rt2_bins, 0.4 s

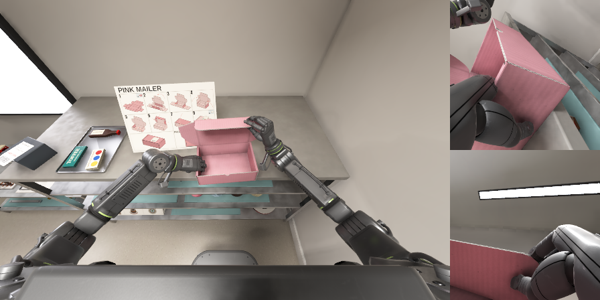R 531 -79 1096, 63 77 13, -20 -1 98, 0, tips 14 34 103, 18 44 106, 2 40 104, -10 37 102, -23 40 92. L 463 123 882, 34 -5 -94, -10 99 -9, 4, tips 11 -42 102, 18 -58 104, 3 -59 104, -11 -60 102, -23 -61 92. Base. Head 0 52. Camera 126 0 1453, 62 0 -78, 0 -100 0

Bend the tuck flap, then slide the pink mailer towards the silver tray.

0 127 128 123 129 113 128 255 128 105 143 130 145 137 126 132 131 127 131 129 128 128 128 128 128 128 128 128 128 254 128 128 128 128 128 128 128 128 128 128 128 128 128 128 128 128 128 128 128 128
